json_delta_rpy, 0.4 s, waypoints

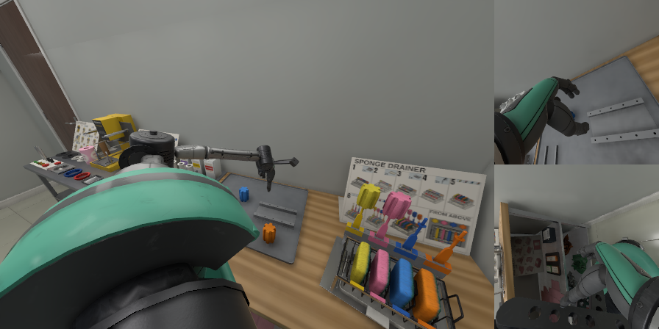R 73 -222 701, 55 83 -9, 57 -45 -69, 96, tips 15 -12 123, 21 106 124, 4 106 125, -13 107 122, -28 104 102. L 415 588 977, 3 4 -100, -60 -80 -5, 64, tips 15 -7 124, 24 -87 125, 6 -87 125, -10 -40 66, -22 -39 60. Base. Head 63 28. Camera 61 81 1418, 38 79 -49, 89 -45 -4

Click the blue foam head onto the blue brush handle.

{"right": {"position": {"x": -0.1, "y": 0.3, "z": 0.4}, "thumb": {"thumb_x": 0.0, "thumb_y": 0.1, "thumb_z": 0.0}, "index": {"index_x": 0.0, "index_y": -0.1, "index_z": 0.0}, "middle": {"middle_x": 0.0, "middle_y": -0.1, "middle_z": 0.0}, "ring": {"ring_x": 0.0, "ring_y": -0.1, "ring_z": 0.0}, "little": {"little_x": 0.0, "little_y": -0.1, "little_z": 0.0}}, "left": {"position": {"x": -71.6, "y": 135.4, "z": -72.9}, "rotation": {"roll": -0.1, "pitch": -0.1, "yaw": -0.4}, "thumb": {"thumb_x": 0.0, "thumb_y": -0.3, "thumb_z": 0.0}, "index": {"index_x": 0.1, "index_y": 0.4, "index_z": 0.0}, "middle": {"middle_x": 0.0, "middle_y": 0.4, "middle_z": -0.1}, "ring": {"ring_x": 0.0, "ring_y": -0.1, "ring_z": -0.1}, "little": {"little_x": 0.2, "little_y": 0.0, "little_z": 0.1}}, "base": {"forward": 0.0, "left": -0.1, "turn_left": 0.0}, "head": {"pan": -0.1, "tilt": 0.0}}
